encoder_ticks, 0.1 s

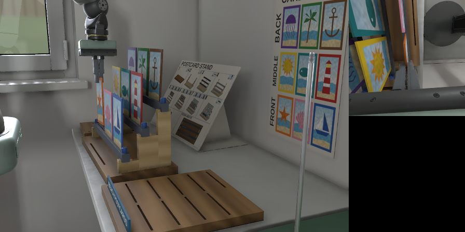R joints 7 5 30 124 -9 54 115, 383 115 227, -2 -9 -100, -100 -4 2, 2. Torso joints 461. Base. Camera 226 -974 348, 35 91 -22, 93 -35 0
2130,2109,2388,3462,1949,2667,3360,2,461,0,0,2048

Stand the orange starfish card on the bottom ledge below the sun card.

2128,2115,2387,3464,1945,2660,3365,0,461,0,0,2048
